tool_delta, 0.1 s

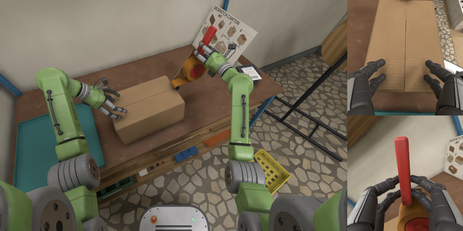R 120 403 635, -46 0 89, 74 54 39, 16, tips 18 -15 146, 18 16 146, -18 18 145, -18 -13 146. L -249 558 448, 51 82 26, 46 0 -89, 86, tips 18 51 147, 18 -51 147, -18 -52 147, -18 52 147. Base. Head 0 55. Camera 727, 0 82 57, 100 0 0

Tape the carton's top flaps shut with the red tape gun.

R497469502500500482485t501523488i499470485m499465481r499526486 L494499509500500500501t500500500i500500500m500492499r500489501 B500500500
